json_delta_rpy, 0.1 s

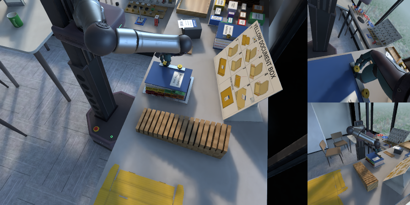R 412 89 106, -1 0 -100, -78 63 1, 15, tips 12 31 124, 25 63 125, 5 59 124, -10 43 56, -22 42 51. Base. Camera 708 -597 882, -26 47 -84, 89 45 -2

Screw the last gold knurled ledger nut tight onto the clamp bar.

{"arm": {"grip": 0.22, "thumb": {"thumb_x": 0.3, "thumb_y": -2.7, "thumb_z": 0.2}, "index": {"index_x": 0.2, "index_y": 2.2, "index_z": 0.2}, "middle": {"middle_x": -0.1, "middle_y": 2.3, "middle_z": 0.2}}}
